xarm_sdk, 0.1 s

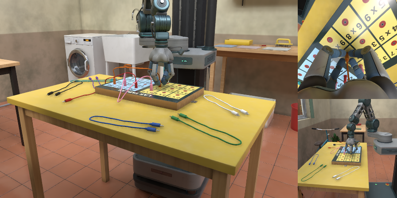R 412 65 60, 0 0 -100, 99 -11 0, 20, tips 0 -19 155, 17 0 155, 0 21 155, -22 0 156. Base. Camera 1471 548 349, -85 -44 -31, -46 89 -1
arm.set_servo_cartesian([412.5, 64.6, 59.6, 179.7, 0.1, 83.5])
arm.set_gripper_position(107)
arm.move_thumb(0.0, -18.6, 155.1)
arm.move_index(17.4, 0.0, 154.6)
arm.move_middle(0.0, 20.6, 155.4)
arm.move_ring(-21.6, 0.0, 156.0)
base.move(0.0, 0.0, 0.0)

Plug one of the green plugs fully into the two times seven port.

arm.set_servo_cartesian([412.5, 64.6, 72.1, 179.8, 0.1, 83.4])
arm.set_gripper_position(158)
arm.move_thumb(0.0, -23.8, 156.9)
arm.move_index(23.6, 0.0, 156.7)
arm.move_middle(0.0, 24.3, 157.2)
arm.move_ring(-24.3, 0.0, 157.2)
